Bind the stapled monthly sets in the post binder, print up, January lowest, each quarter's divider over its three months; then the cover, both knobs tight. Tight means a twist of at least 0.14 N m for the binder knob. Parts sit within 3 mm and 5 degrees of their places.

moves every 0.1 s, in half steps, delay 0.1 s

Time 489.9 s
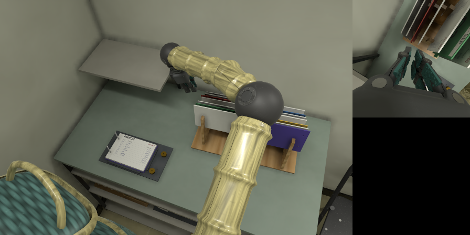C554 R498734464534594502481509402012e534642361

R566502505477526472500e445522534
R555510502479522475500e453530533
R541522501484516480500e464534527
R524530500490510488500e477532520
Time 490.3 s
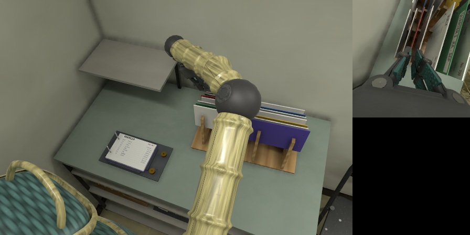C554 R508735464547587485468501405012e525647367

R511526496495506493500
R504512497
hold
hold
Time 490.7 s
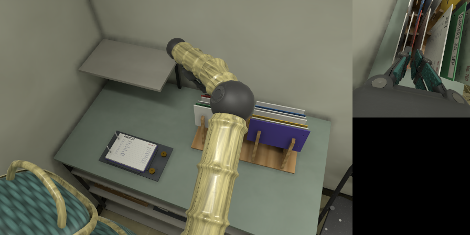C554 R510739464549585482466500406012e523649369

hold
hold
hold
R498520500
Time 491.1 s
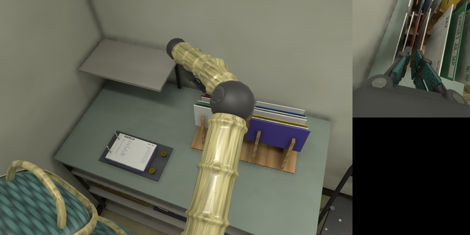C554 R510739464549585482466500406012e523650369

R496544503
R496556503498500500500e498536513
R498554500
R498550498
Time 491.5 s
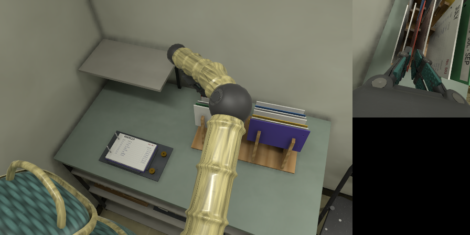C554 R509750465549585481466499406012e522656371

R498542498
R498524498
R500508500
hold
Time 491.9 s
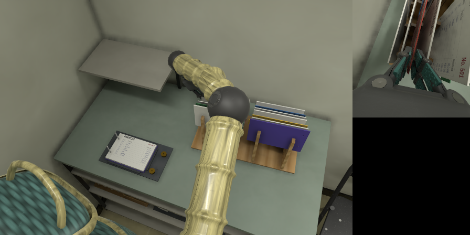C554 R509756464549585481466499406012e522659372

hold
R500498500500500500488
hold
hold
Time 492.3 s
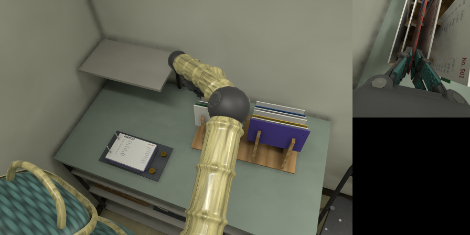C554 R509755464549585481466499406002e522659372

R500500498
hold
hold
hold
R504474499503500506500e519486491
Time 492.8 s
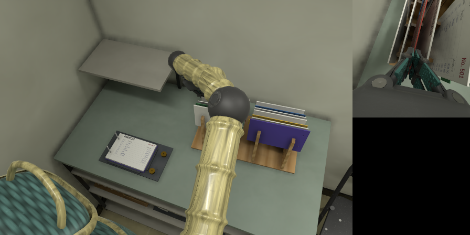C554 R509756464549585481466499406002e522659372

R509444496504500509500e535466478
R517412493505500515500e545450468
R519394493507502519500e554442458
R513388494509502527500e564444450
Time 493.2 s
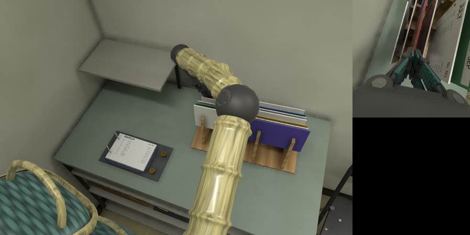C554 R512742463541590484466499406002e531649365

R509394494510500535500e572454447
R507412493514500544500e584472445
R509428492517502548500e595492441
R522446488517500550500e607512436
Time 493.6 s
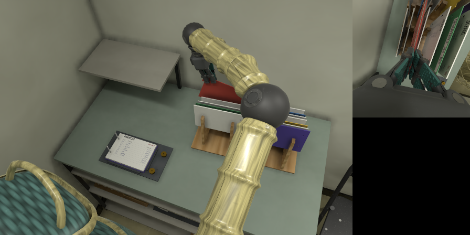C554 R513720462515599494466499406002e549642353

R538462483517500552500e614528431
R545474480517502552500e613542427
R549480477517502552500e607554428
R549494477517500552500e601570429
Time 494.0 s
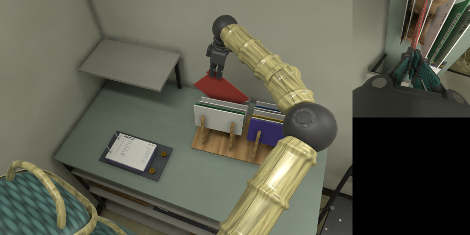C554 R521712458477597508465499406002e573650337

R550512475517500550500e595584430
R552522474517500550500e585592432
R551528477517500548500e574598434
R549536479514500544500
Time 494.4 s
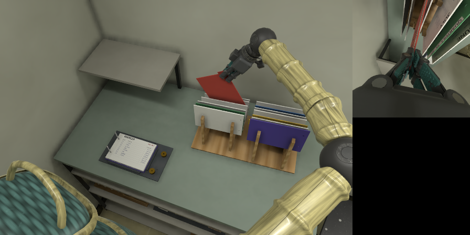C554 R532714453444580520466499406002e591668322

R544542482513500538500
R538544485512502534500
R532540486510502531500
R523536490508500521500
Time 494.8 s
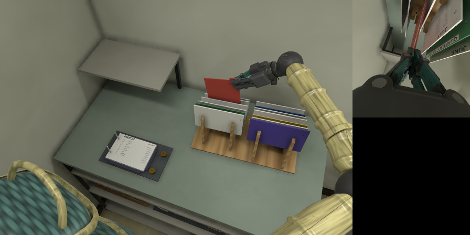C554 R542722449424559527465499406002e599686313

R509532494504500511500
R500518498501500504500
hold
hold
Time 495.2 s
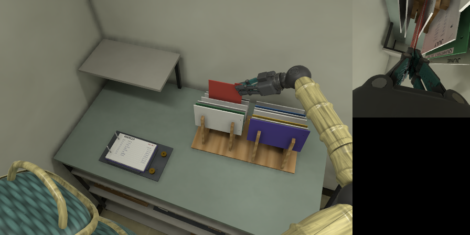C554 R545726448419552529465499406002e600690311

hold
R500500500500500500500
hold
hold
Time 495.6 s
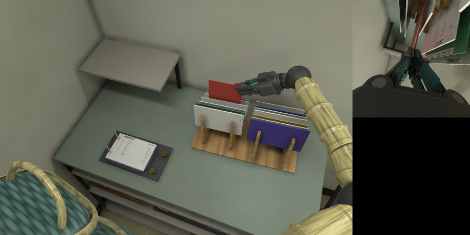C554 R545726448419551529465499406002e600690311

hold
hold
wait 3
R498500500500500500510
R498500500500500500506
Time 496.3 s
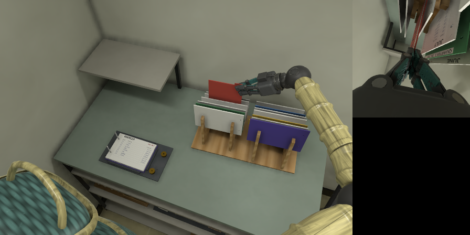C554 R545726448419551529465499406002e600690311

hold
hold
hold
R496498501497500492500
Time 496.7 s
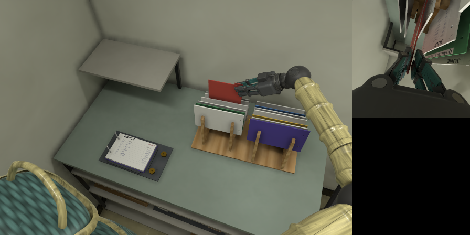C554 R545727448419551529465499406012e600690311

R492500503492500479500
R487498504488498466500
R483496505484498456500e473424531
R483492507483500450500e464416539
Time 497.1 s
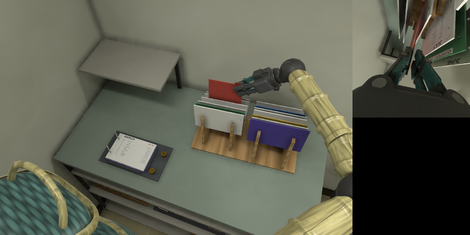C554 R542727449433571523466499406012e596678316

R483490507483500448500e455408545
R485488507480500447500e444406551
R483490505480500447500e436412554
R481492505483498448500e431420555
